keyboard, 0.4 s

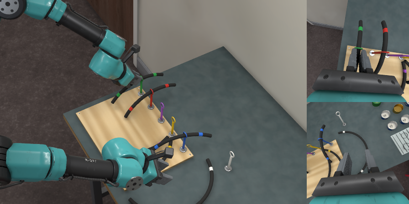R 72 1317 810, 68 71 16, 23 0 -97, 38. L -22 1412 1276, 58 74 34, 51 0 -86, 11. Camera 2328, 2 77 64, 100 -3 0

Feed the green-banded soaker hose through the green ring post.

L> d1 x11
